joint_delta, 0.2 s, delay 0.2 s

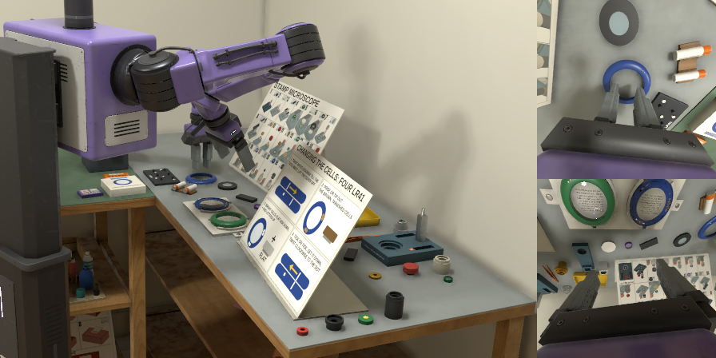R joints 108 35 57 131 30 81 -89, 437 -91 159, 51 1 -86, 10 99 8, 94. L joints 88 31 65 75 74 75 -76, 572 190 49, 0 0 -100, -99 14 0, 27. Torso joints 789. Base. Camera -912 -1469 742, 69 65 -31, 69 -72 4

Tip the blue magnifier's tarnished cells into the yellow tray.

R385313421418252504580500 L501500500500500501500500 B500500500
